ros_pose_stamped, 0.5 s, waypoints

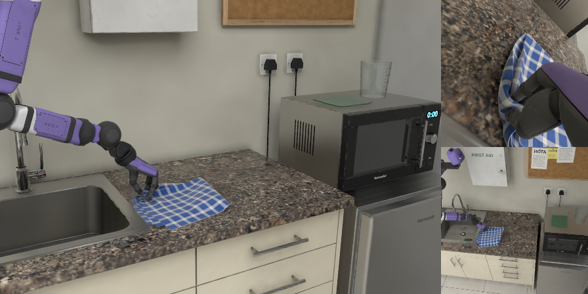R 263 64 922, -4 0 -100, 100 3 -4, 0, tips 16 44 119, 21 59 122, 5 58 124, -12 50 120, -28 52 106. Base. Camera -176 -1163 1451, 48 83 -28, 87 -50 1
pose: {position: {x: 0.2629, y: 0.0641, z: 0.9223}, orientation: {x: -0.698, y: -0.716, z: 0.016, w: 0.014}}
gripper: {position: 0.0000}
thumb: {thumb_x: 0.0162, thumb_y: 0.0441, thumb_z: 0.1190}
index: {index_x: 0.0210, index_y: 0.0587, index_z: 0.1220}
middle: {middle_x: 0.0048, middle_y: 0.0577, middle_z: 0.1238}
ring: {ring_x: -0.0121, ring_y: 0.0501, ring_z: 0.1196}
little: {little_x: -0.0276, little_y: 0.0522, little_z: 0.1065}
base: {forward: 0.0000, left: 0.0000, turn_left: 0.000}

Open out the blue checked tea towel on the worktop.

pose: {position: {x: 0.3116, y: -0.0368, z: 0.9955}, orientation: {x: -0.490, y: -0.867, z: 0.050, w: -0.078}}
thumb: {thumb_x: 0.0217, thumb_y: 0.0769, thumb_z: 0.0975}
index: {index_x: 0.0195, index_y: 0.0314, index_z: 0.1100}
middle: {middle_x: 0.0053, middle_y: 0.0436, middle_z: 0.1165}
ring: {ring_x: -0.0130, ring_y: 0.0504, ring_z: 0.1193}
little: {little_x: -0.0275, little_y: 0.0529, little_z: 0.1067}
base: {forward: 0.0001, left: 0.0000, turn_left: 0.000}
